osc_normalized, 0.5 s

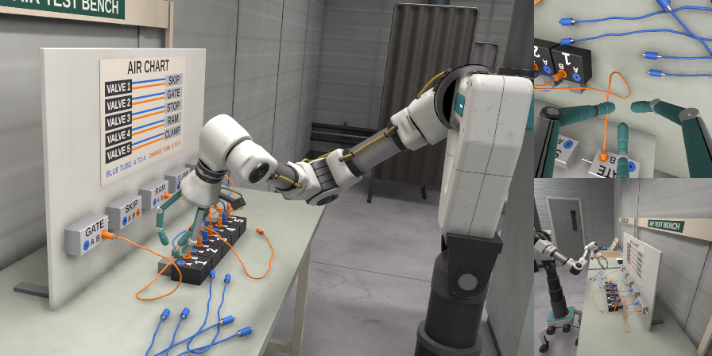R 591 -23 160, 41 -20 -89, 36 93 -4, 26, tips 0 -20 200, 17 9 200, -17 10 200. Base. Camera 183 948 607, 21 -94 -26, -97 -23 7

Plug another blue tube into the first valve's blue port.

[0.004, 0.157, -0.083, 0.167, 0.005, -0.495, 0.70, 0.000, 0.000, 0.000, 0.000, 0.000, 0.000, 0.000, 0.000, 0.000, 0.000, 0.000, 0.000]
